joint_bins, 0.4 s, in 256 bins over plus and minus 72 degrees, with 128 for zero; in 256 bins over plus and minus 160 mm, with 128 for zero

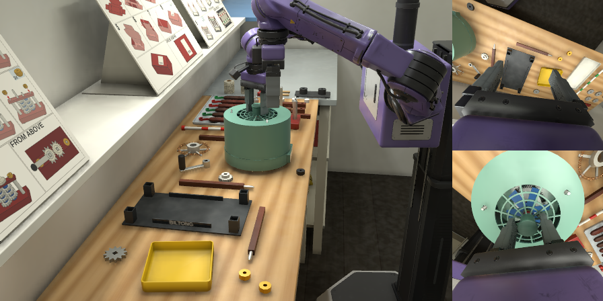R joints 114 18 79 89 80 106 -17, 482 -7 181, 0 0 -100, 79 -62 0, 49. L joints 155 61 52 90 60 146 146, 443 385 352, 0 0 -100, 0 100 0, 94. Torso joints 728. Base. Camera 471 1472 704, 7 -91 -41, -100 -6 -3

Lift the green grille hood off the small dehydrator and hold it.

129 128 128 127 129 129 127 68 128 128 128 128 128 128 128 255 128 128 128 128
